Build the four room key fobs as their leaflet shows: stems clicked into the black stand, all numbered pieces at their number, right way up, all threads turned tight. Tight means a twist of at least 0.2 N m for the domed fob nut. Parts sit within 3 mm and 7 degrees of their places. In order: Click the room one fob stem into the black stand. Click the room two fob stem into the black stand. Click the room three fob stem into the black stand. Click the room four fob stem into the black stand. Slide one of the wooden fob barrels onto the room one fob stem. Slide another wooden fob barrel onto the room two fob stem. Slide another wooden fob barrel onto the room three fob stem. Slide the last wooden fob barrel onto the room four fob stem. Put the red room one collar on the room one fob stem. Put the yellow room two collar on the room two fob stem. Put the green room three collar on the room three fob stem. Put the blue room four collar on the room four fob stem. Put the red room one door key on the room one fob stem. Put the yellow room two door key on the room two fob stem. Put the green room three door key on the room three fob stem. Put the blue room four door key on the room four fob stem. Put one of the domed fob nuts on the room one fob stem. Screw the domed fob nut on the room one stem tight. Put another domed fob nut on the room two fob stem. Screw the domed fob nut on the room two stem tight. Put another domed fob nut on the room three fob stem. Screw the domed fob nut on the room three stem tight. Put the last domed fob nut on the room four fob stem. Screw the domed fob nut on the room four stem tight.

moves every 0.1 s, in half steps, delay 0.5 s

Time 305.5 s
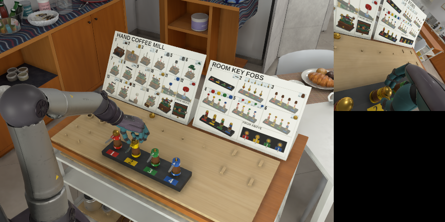C539 R467714472500600500596500529028t515525624i524568625m507568625r490540566l478539559e420614391

R500500498500502500500t503530488i497487494m499487493r500500497
R500498498t504532486i498485494m500486493l501500497
R500498498500512500500t503532487i498484494m500486494r500500497
R500498498502526500500m499485494r500500497l500500498
R500498498502544500500l500500498
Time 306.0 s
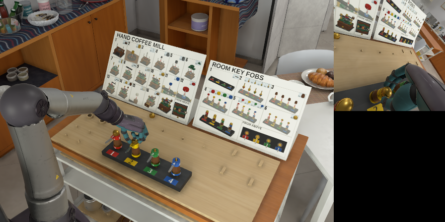C539 R467714472500600500596500528019t515528624i524562625m506563625r490540565l479539559e420614391

R502498498500556500500t504531487m499485493r500500497l500501498
R502498498500562500500
R502498496500566500500t507528488i497487495m500486493r500501497l500501498
R502498496500566500500t508527489i497488496m499486494l500501498
R502498496500566500500t509526490i497489496m499487494l500501498
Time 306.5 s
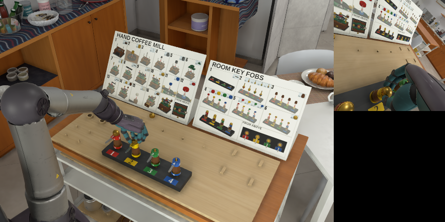C539 R467714472500600500599500515016t513530624i525561625m505562625r490540561l479539555e420614394

R500498496500566500500r499501499
R500498496500568500500r499501499l500501499
R500498496500568500500
R500498496500568502500r500501499
R500498496500554502500t509526490
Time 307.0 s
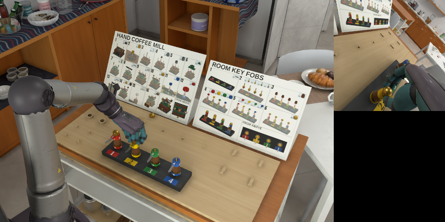C539 R467714473500600500595500468016t511530624i524560625m506563625r490541557l478541552e419617406

R500498496500532502500r500501499
R500498496500514500500
hold
Rt511526490
hold
